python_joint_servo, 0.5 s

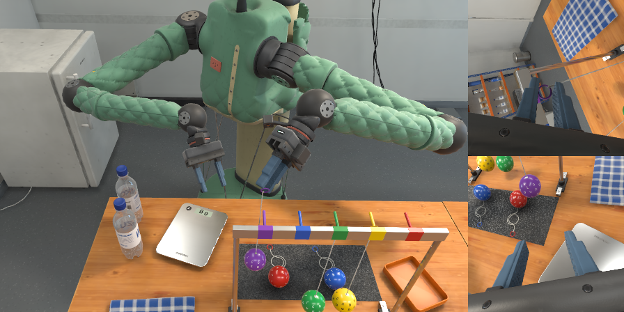R joints 79 9 -83 116 -130 63 44, 582 338 213, 31 68 -67, 91 -41 0, 49. L joints -39 82 62 129 -112 63 -68, 641 552 402, 84 -2 -55, -53 24 -82, 19. Torso joints 566. Camera 1118 856 962, -59 -48 -65, -64 76 1
right.servo_j([1.382, 0.164, -1.441, 2.018, -2.264, 1.094, 0.773])
right.gripper.move(0.049)
left.servo_j([-0.681, 1.432, 1.086, 2.253, -1.947, 1.100, -1.188])
left.gripper.move(0.019)
torso.move(0.566)

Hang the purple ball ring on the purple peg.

left.servo_j([-0.681, 1.440, 1.081, 2.249, -1.942, 1.091, -1.205])
left.gripper.move(0.015)
